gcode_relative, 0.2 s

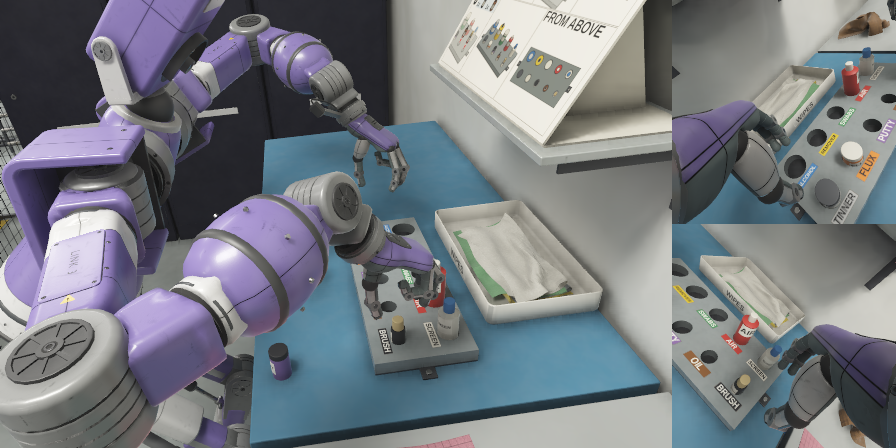R 440 -251 141, 0 0 -100, 96 28 0, 54, tips 15 12 124, 24 81 125, 6 82 125, -10 41 66. L 481 122 143, -7 -11 -99, -89 46 1, 52, tips 15 -13 124, 24 -80 126, 7 -81 125, -10 -40 66. Base. Camera 326 -762 597, 6 85 -52, 99 -12 -8

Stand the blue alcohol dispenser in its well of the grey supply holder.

T1 G91 G1 X-2.1 Y12.7 Z-4.1 A-0.1 B0.0 C1.7 S54.2
T2 G91 G1 X-8.7 Y25.3 Z0.2 A3.2 B-1.9 C0.8 S52.1
